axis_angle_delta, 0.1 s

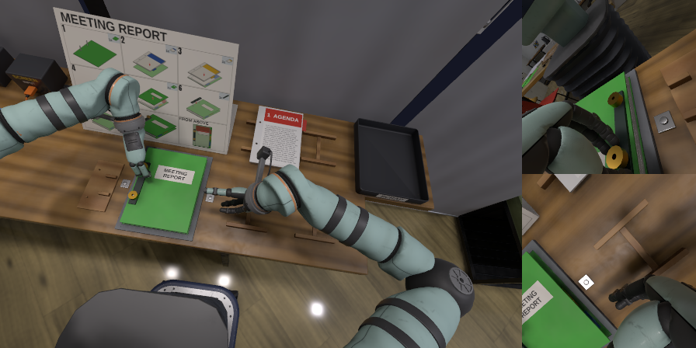R 397 -78 117, 0 94 -34, 0 -34 -94, 81, tips 13 -10 103, 18 89 104, 3 90 105. L 478 136 44, 0 0 -100, 90 44 0, 26, tips 12 -20 105, 18 -58 105, 3 -59 105. Base. Camera 212 -136 679, 43 -5 -90, 12 -99 12

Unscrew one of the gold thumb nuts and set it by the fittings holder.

right position: 0.0 0.0 0.0; thumb: 0.0 0.0 0.0; index: 0.0 0.0 0.0; middle: 0.0 0.0 0.0
left position: 0.1 0.0 0.1; rotation: 0.00 0.00 -1.00 26.3; gripper: 2.6; thumb: 0.0 0.0 -0.1; index: 0.0 0.0 0.0; middle: 0.0 0.0 0.0
base: 0.0 0.0 0.0
